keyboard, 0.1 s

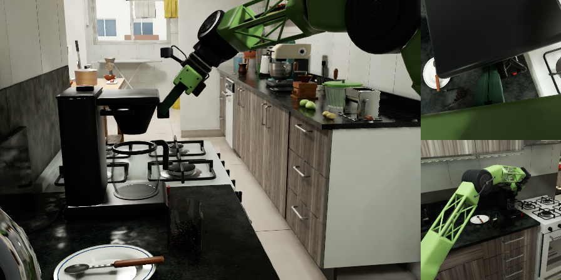R -126 189 1048, -64 77 -3, -5 0 100, 0. Base. Camera 428, 0 24 97, 100 0 0

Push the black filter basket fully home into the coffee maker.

> a1 w1
